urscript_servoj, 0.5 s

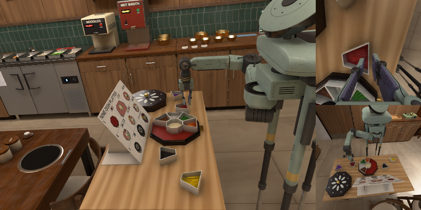R joints 103 104 -86 103 -76 91 82, 538 -383 64, 0 0 -100, -99 -13 0, 20. Torso joints 587. Base. Camera 528 910 731, 13 -88 -46, -99 -10 -10
servoj([1.8050, 1.8095, -1.4950, 1.7891, -1.3199, 1.5933, 1.4370])
rq_move(213)
set_torso([0.587])
set_base([0.000, 0.000, 0.0000])

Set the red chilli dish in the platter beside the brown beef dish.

servoj([1.8048, 1.7826, -1.5317, 1.8043, -1.3532, 1.5621, 1.4440])
rq_move(255)
set_base([0.000, 0.000, -0.0001])
